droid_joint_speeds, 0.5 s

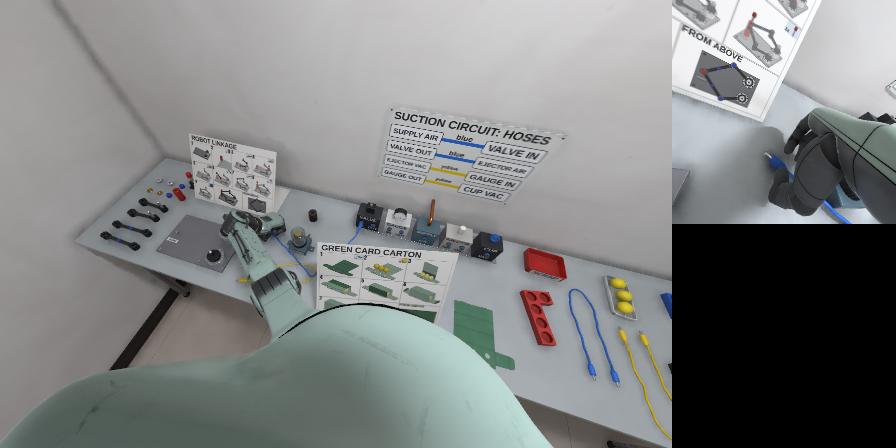R joints -56 36 44 -38 -73 84, 544 479 14, 1 1 -100, 95 -33 1, 14, tips 22 33 129, 23 80 130, 8 52 89, -13 48 79. Torso joints 746. Base. Head 20 55. Camera 99 27 895, 54 20 -82, 35 -94 0

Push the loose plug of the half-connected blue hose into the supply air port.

[0.00, 0.10, -0.28, -0.03, 0.12, 0.10, 0.88, 0.000, 0.003, 0.000, 0.000, -0.002, 0.001, 0.000, 0.000, 0.000, 0.000, 0.000, 0.000, 0.000, 0.000, 0.000, 0.000, 0.00, 0.00]
